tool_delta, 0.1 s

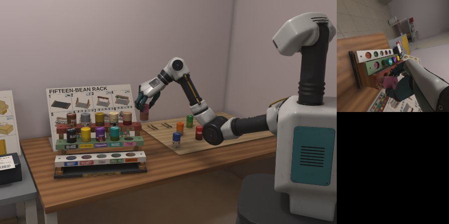R -86 375 1331, -32 88 34, -72 0 -69, 32, tips 15 21 124, 23 67 126, 6 68 126, -11 42 56, -22 41 51. Base. Camera 612, 1 28 96, 100 -4 0

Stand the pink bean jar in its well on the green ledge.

R501556494491500484486t501518496i500492498m500490497r500500500l501499501 B500500500
